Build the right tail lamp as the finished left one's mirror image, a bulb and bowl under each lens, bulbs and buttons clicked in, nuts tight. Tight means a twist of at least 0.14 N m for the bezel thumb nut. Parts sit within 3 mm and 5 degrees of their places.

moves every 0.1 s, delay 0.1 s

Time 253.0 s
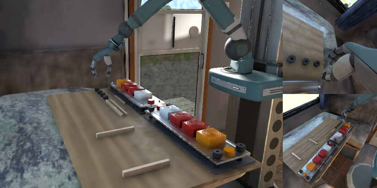C518 R455569545501600500400501507032t515523625i524570626m506571625e557467542

R489506492
R491508493500499500500
R494510495500499500500
R496511497
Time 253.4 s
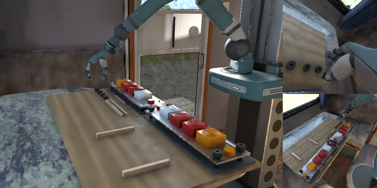C518 R450572542500600500400500505032t515523625i524570626m506571625e553471541

R498511498
R499510499
R500508499
R500506500
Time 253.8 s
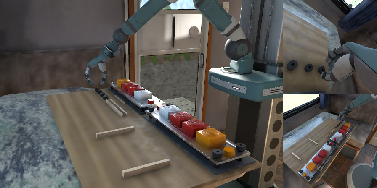C518 R450577541500600500400500504032t515523625i524570626m506571625e551473540

R500504500
R500503500
hold
hold
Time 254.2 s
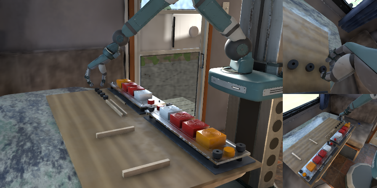C518 R450578541500600500400500504032t515523625i524570626m506571625e550474540

hold
R500501500
R500502501
R500504501
R500506500
R500509500
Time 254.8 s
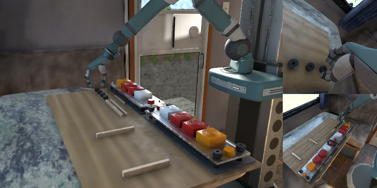C518 R450579541500600500400500504032t515523625i524570626m506571625e549474541

R500510500
R500508500
R500504500
R501502500
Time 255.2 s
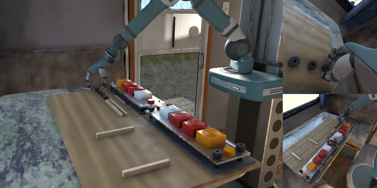C518 R450583541500600500400500504032t515523625i524570626m506571625e548476541

hold
R500500500t500506500i500494500m501495500
hold
Rt500506500i500494500m500495500
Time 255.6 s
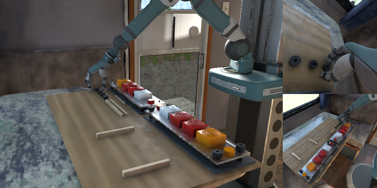C518 R450583541500600500400500504030t515524625i524569626m506570625e548476541

Rt500505500i500494500m500495500
Rt500505500i500494500m500495500
Rt500505500i500494500m500495500
Rt500500499i500499500m500495500
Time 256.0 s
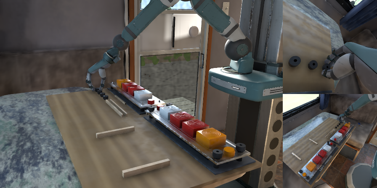C518 R450583541500600500400500504017t515530625i524562626m507563625e548476541

Ri500500499m500495500
Rt501506498i499495498m500499499
Rt501511498i499494499m500499499
Rt501509499m500500499
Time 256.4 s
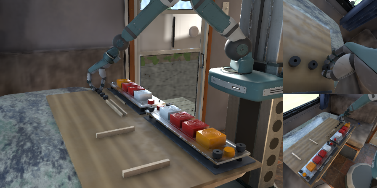C518 R450583541500600500400500504016t515529624i524561626m507559626e548476541

hold
Rm500498499
hold
Rt501508498
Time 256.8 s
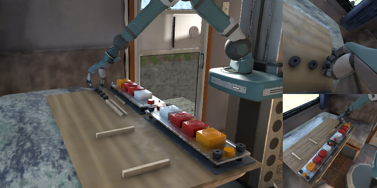C518 R450583541500600500400500504014t515531625i524561626m507561626e548476541

R500496500
R500488500
R504478502i499494498
R512471506500501500500m499497499
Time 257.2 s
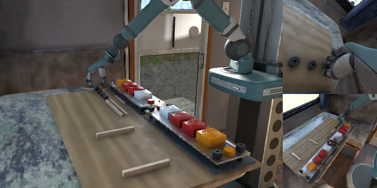C518 R450581541500600500400500504014t515531625i524561627m507561625e549475541

R523475511500502500500
R535486517500504500500
R536496518500504500500t501509498
R529500514500503499500
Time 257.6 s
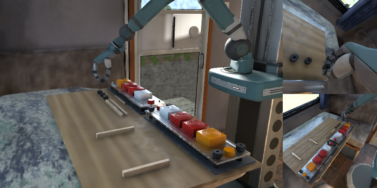C518 R458572545500600500400500507014t515531625i524560626m506560625e558467542

R517501509500502499500
hold
hold
R500500500
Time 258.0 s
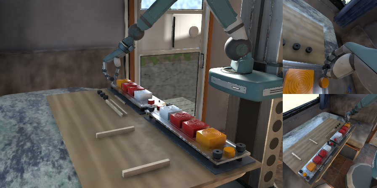C518 R467572549500600500401500511014t515532625i524560626m506560625e564463543

hold
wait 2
R500502500
R500503500
R500504500
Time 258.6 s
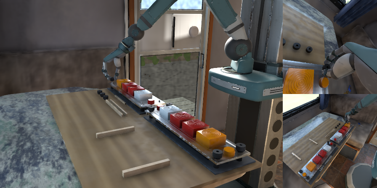C518 R467572549500600500401500511014t515532625i524560626m506560625e563464543

R500505500
R500505500
R500505500
hold
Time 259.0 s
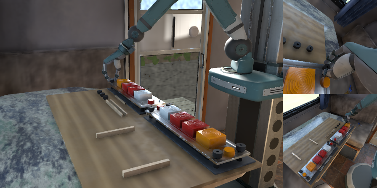C518 R466574549500600500401500511014t515532625i524560626m506560625e562464543

hold
R500501499
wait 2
R500501500t501504499i499497499m500498499
Rt501500500i500501500m500499500
Rt500498500i500502500m500502500
Rt500496500i500504500m500505500
Rt500495500i500506500m500506500
Rt501497500m500505500
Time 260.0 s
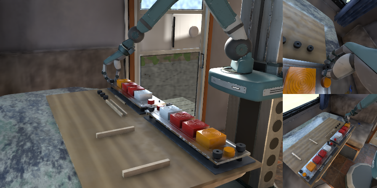C518 R467575549500600500401500511018t514530625i524562626m506562625e562464543

Rt501500500i500502500m501501500
hold
R500495500i499499499
R500488500
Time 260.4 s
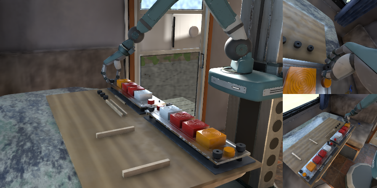C518 R467575549500600500401500511023t515528625i524566626m507566625e562465543

R498480498500499500500t500496500i500504500m500505500
R495473493500498500500t500495499i500505500
R488475483500496500500
R480485470500494500500
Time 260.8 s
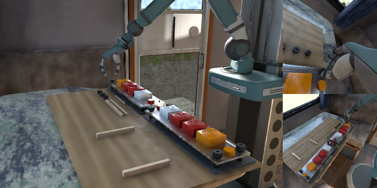C518 R466568548500600500400500509029t515525625i524569626m507569625e565462542

R474499464500493500500
R475511464500493500500
R482521473500495500500
R491529485
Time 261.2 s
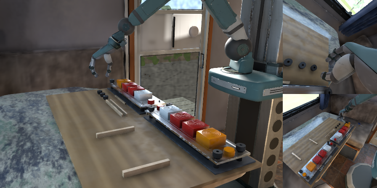C518 R456567534500600500400500499032t515523624i524570625m507571625e560466538

R497530494
R500524498
R500515499
hold
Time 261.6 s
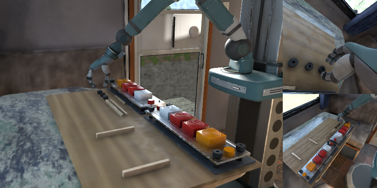C518 R454578531500600500400500498033t515523624i524570625m507571625e553471537

R500501500
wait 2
R500500500
R500501500
R500504500
R500506500
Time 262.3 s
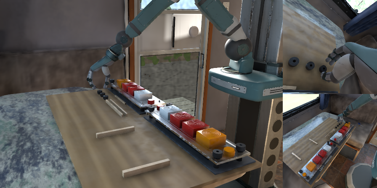C518 R454579531500600500400500498033t515523624i524570625m507571625e552471537

R500508500
R500510500
R500508500
R500505500
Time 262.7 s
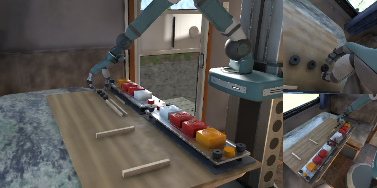C518 R454581531500600500400500498033t515523624i524570625m507571625e551473537

R500502500
hold
hold
Rt500504500i500495500m500495500
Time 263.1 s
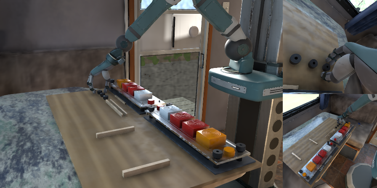C518 R454583531500600500400500498033t515523624i524570625m507571625e550473537

hold
Rt500504500i500495500m500495500
Rt500503501i500495500m500495500
Rt500503501i500495500m500495500
